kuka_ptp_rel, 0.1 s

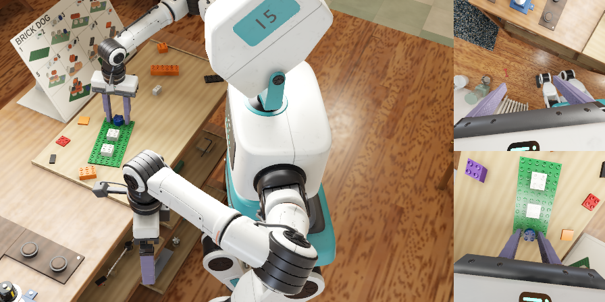R joints 103 64 -116 103 92 -75 -40, 442 -351 35, 0 0 -100, 98 -21 0, 46. L joints -14 127 36 119 -50 87 -136, 337 283 268, 0 0 -100, 0 -100 0, 128. Torso joints 321. Base. Camera 300 973 1338, -10 -67 -74, -99 8 7

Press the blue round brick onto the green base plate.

R: PTP_REL {A1 0.17, A2 0.02, A3 0.14, A4 0.04, A5 0.12, A6 -0.28, A7 0.01}
